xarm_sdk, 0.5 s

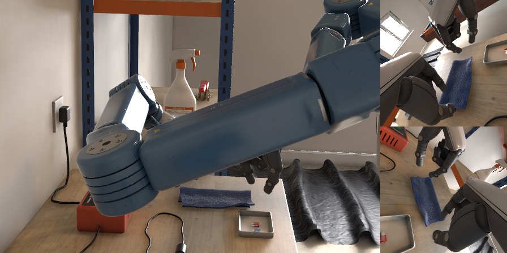R 530 50 76, 18 -21 -96, 98 5 17, 18, tips 21 39 177, 22 93 178, 8 62 105, -14 57 93, -30 55 85. L 665 175 79, 11 -18 -98, 9 98 -17, 17, tips 21 -39 177, 23 -94 178, 8 -62 106, -14 -57 94, -30 -56 85. Camera -475 1171 589, 73 -64 -24, -66 -75 3
right.set_servo_cartesian([529.7, 50.1, 76.3, 169.9, 12.7, 90.8])
right.set_gripper_position(111)
right.move_thumb(21.0, 38.7, 176.9)
right.move_index(22.1, 93.4, 178.4)
right.move_middle(8.2, 62.1, 105.2)
right.move_ring(-13.9, 56.9, 93.5)
right.move_little(-30.2, 55.4, 84.6)
left.set_servo_cartesian([664.5, 175.4, 79.2, -170.3, 7.0, 176.2])
left.set_gripper_position(108)
left.move_thumb(21.0, -39.1, 176.8)
left.move_index(23.0, -93.8, 178.4)
left.move_middle(8.1, -61.5, 106.0)
left.move_ring(-14.4, -56.7, 93.6)
left.move_little(-30.1, -55.9, 84.5)

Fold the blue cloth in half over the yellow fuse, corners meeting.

right.set_servo_cartesian([542.7, 59.7, 70.4, 172.8, 17.0, 110.7])
right.move_thumb(20.8, 38.6, 176.9)
right.move_index(21.8, 93.7, 178.3)
right.move_middle(7.5, 62.0, 105.1)
right.move_ring(-13.9, 57.0, 93.4)
right.move_little(-30.0, 55.6, 84.2)
left.set_servo_cartesian([662.9, 166.8, 73.1, -174.1, -4.4, 176.1])
left.move_thumb(21.2, -39.6, 176.8)
left.move_index(22.8, -94.4, 178.4)
left.move_middle(6.5, -61.7, 105.5)
left.move_ring(-14.6, -56.7, 93.7)
left.move_little(-30.1, -56.0, 84.4)
